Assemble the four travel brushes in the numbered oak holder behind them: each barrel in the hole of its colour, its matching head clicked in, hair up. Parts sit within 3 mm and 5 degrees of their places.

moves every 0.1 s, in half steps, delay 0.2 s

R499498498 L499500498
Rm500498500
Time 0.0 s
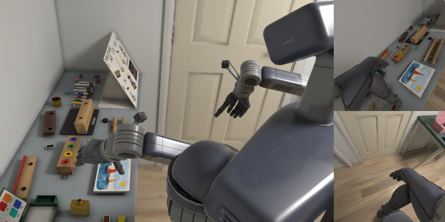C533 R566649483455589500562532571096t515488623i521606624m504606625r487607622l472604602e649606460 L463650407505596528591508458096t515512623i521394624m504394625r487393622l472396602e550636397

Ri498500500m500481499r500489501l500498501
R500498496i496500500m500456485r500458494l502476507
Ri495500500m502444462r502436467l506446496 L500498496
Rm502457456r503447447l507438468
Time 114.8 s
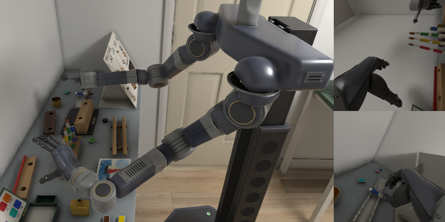C533 R407679572476588541494457590019t515530624i523563625m506564625r490540566l479539560e497641540 L418652409408535517514572432096t515512623i521394624m504394625r487393622l472396602e521649432

hold
hold
R502498499500500500500
hold
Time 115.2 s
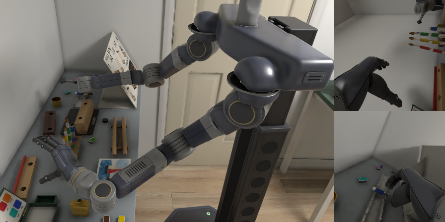C533 R405683574477588541497457590019t515530624i523563625m506564625r490540566l479539560e496641539 L418652409408535517514572432096t515512623i521394624m504394625r487393622l472396602e521649432

R496502500
R489514505
R486522508499500503500
R489524509
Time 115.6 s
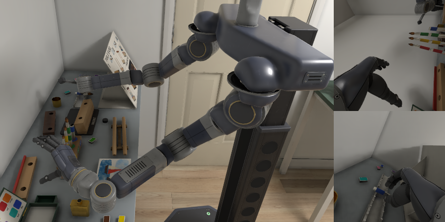C533 R404684574477588541497457590019t515530624i523563625m506564625r490540566l479539560e495640539 L418652409408535517514572432096t515512623i521394624m504394625r487393622l472396602e521649432

R493518509
R498512505500500500500
R502508504
hold
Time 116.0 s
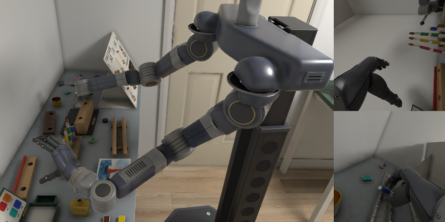C533 R401689577476588540497458591019t515530624i523563625m506564625r490540566l479539560e492638536 L418652409408535517514572432096t515512623i521394624m504394625r487393622l472396602e521649432

hold
Rt500503500i500498500m500496500
Rt500504500i500497500m500495500
Rm500495500
Rt500504500i500497500m500495500
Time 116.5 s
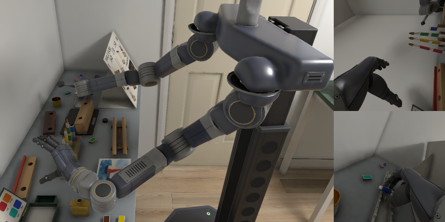C533 R401690577476588540497458591016t515531624i523563625m506562625r490540566l479539560e491638536 L418652409408535517514572432096t515512623i521394624m504394625r487393622l472396602e521649432

Rt500499500i500496500m500500499
Ri500498500m500500499
Rt500505499i500500499m500497499
Rt501511497i499499499m500495498r500501498l500500498
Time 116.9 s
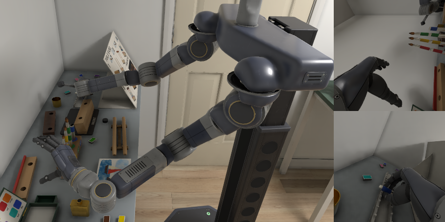C533 R401690577476588540497458591012t515533625i524560625m506559626r490540566l479539560e491638536 L418652409408535517514572432096t515512623i521394624m504394625r487393622l472396602e521649432

Rt501513497i499496499m500493498r500500497l501500497
Rt501511497i499495499
Ri499494498r500500497l501501497
Rt500510497r500500497
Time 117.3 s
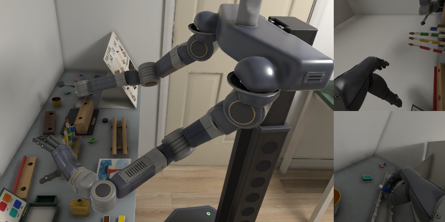C533 R401690577476588540497458591010t515534624i523560625m506559625r490540564l479539558e491638536 L418652409408535517514572432096t515512623i521394624m504394625r487393622l472396602e521649432

Rl500500498
Ri500496499r500500497l500500498
hold
R504496498r500501497l500501498
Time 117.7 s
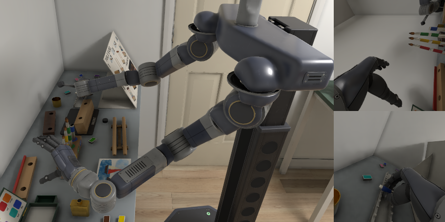C533 R401690577476588540497458591010t515534624i523559625m506558625r490540561l479540555e491638536 L418652409408535517514572432096t515512623i521394624m504394625r487393622l472396602e521649432

R506496498
hold
Rr500501498l500501498
hold
